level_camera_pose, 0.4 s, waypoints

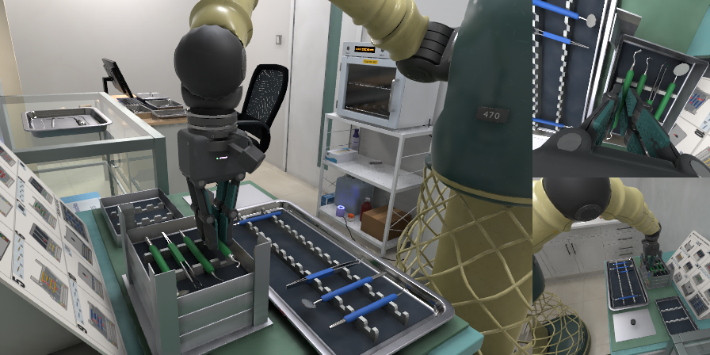R -67 257 464, 0 100 0, -85 0 -52, 9. Camera 375, 1 35 94, 100 -3 0
R483564366500600500415500448009

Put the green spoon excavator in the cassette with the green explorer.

R483569366500600500415500448006
